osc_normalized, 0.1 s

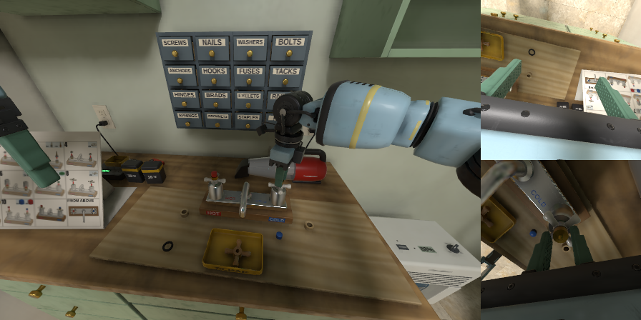R 573 -62 149, 0 0 -100, 91 -41 0, 28. L 321 345 323, 0 0 -100, 0 100 0, 110. Base. Head 7 32. Camera 189 11 453, 84 11 -54, 12 -99 0

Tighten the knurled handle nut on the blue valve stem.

[0.000, 0.000, 0.000, 0.000, -0.001, 0.329, 0.49, 0.000, 0.000, 0.000, 0.000, 0.000, 0.000, -1.00, 0.000, 0.000, 0.000, 0.000, 0.000]
